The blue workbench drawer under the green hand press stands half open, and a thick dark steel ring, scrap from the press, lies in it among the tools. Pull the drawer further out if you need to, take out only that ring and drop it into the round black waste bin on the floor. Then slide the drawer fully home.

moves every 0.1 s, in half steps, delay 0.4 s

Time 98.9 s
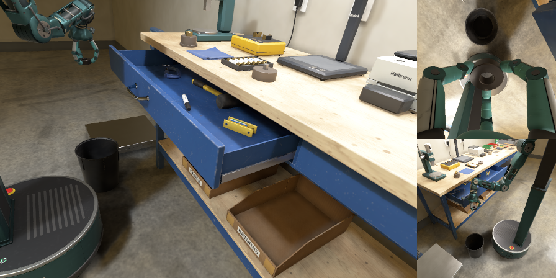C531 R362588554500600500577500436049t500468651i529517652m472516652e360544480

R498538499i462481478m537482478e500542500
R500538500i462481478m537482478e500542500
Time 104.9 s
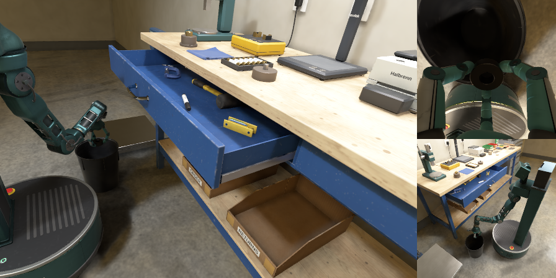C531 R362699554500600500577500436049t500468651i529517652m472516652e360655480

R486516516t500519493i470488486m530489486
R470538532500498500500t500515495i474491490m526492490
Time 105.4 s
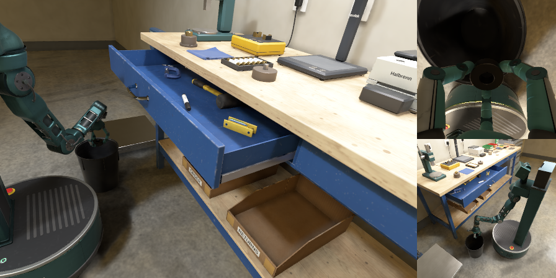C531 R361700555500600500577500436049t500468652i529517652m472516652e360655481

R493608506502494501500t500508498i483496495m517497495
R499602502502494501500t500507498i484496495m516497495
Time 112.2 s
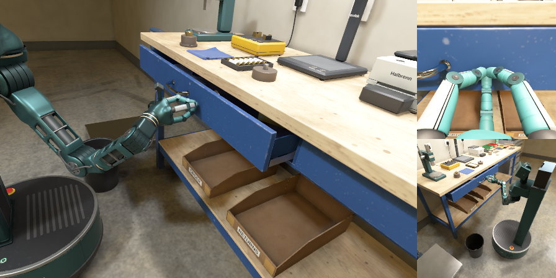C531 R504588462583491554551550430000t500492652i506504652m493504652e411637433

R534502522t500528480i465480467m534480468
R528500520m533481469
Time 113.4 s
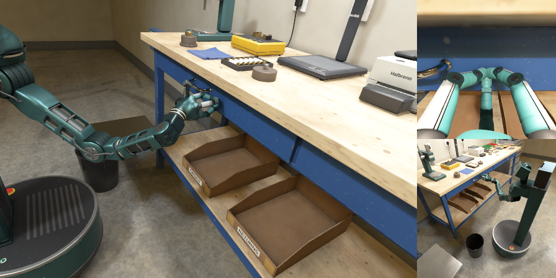C531 R519588472583491554551550430000t500494652i505503652m495503652e420628438

R427500453i561535502m439535502
R444500464t500453494i550529494m451528494
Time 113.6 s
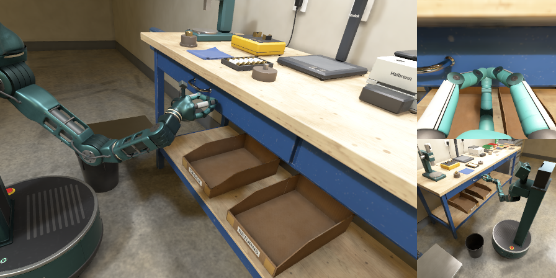C531 R515588470583492554551550430000t500494652i505503652m495503652e418629437

R461500474t500478494m477513493
R479500488
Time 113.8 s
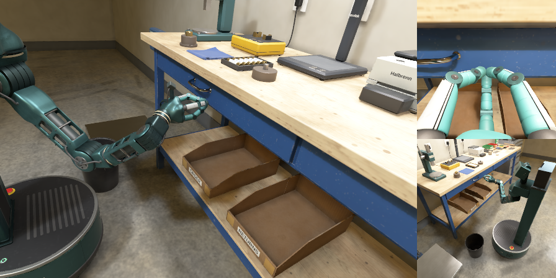C531 R504588462584492554550550430042t500465659i523513659m476514658e410637433

hold
R500500500i502501499
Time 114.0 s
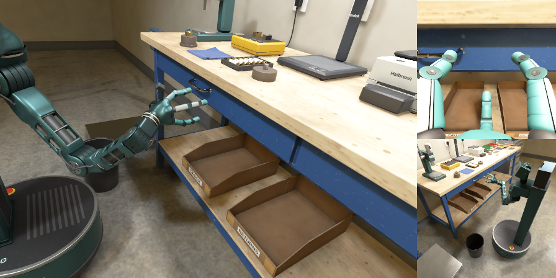C531 R499588459584492554551550430119t500429657i557533658m442533658e408639432

Rt500501500
Rt500502500
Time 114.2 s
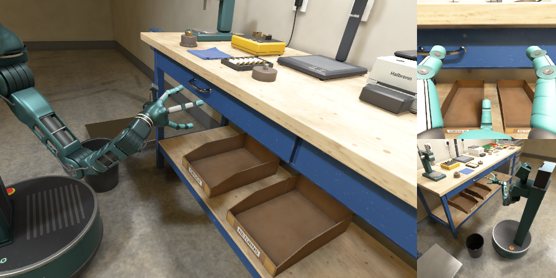C531 R495588457584492554551550430148t500415653i571541653m429541653e405641430

hold
hold
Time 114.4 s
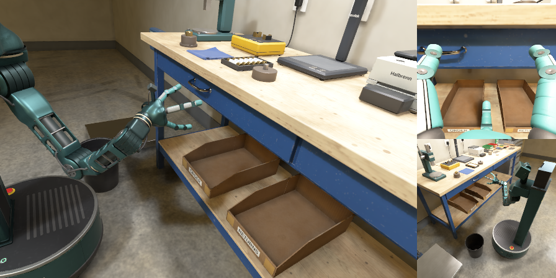C531 R495588457583492554551550430148t500414652i572542653m428542652e405641430

hold
hold
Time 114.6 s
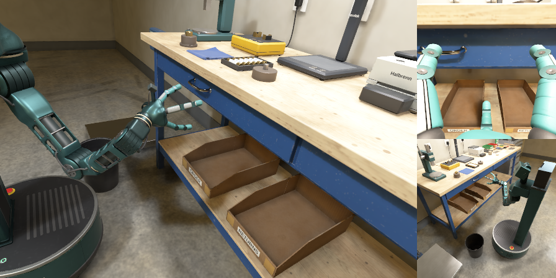C531 R495588457583491554551550430148t500415652i573542652m427542652e405641430

hold
hold
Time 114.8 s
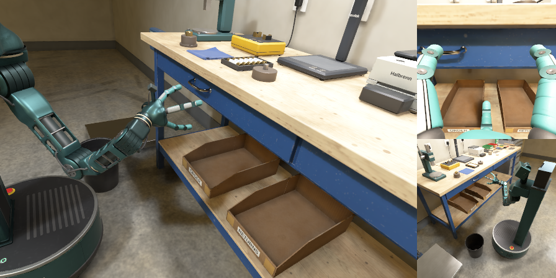C531 R495588457583491554551550430148t500416652i573542652m427542652e405641430

hold
hold
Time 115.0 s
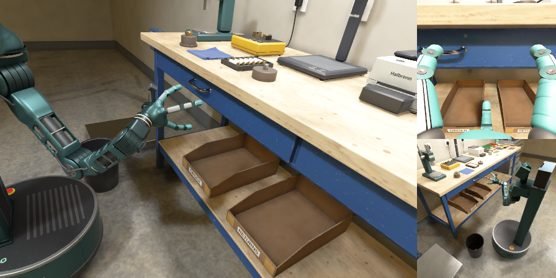C531 R495588457583491554551550430148t500416652i573542652m427542652e405641430

hold
hold
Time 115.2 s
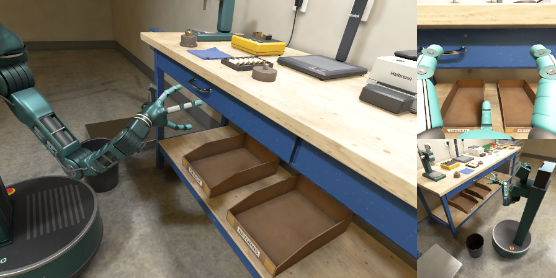C531 R495588457583491554551550430148t500416652i573542652m427542652e405641430

done
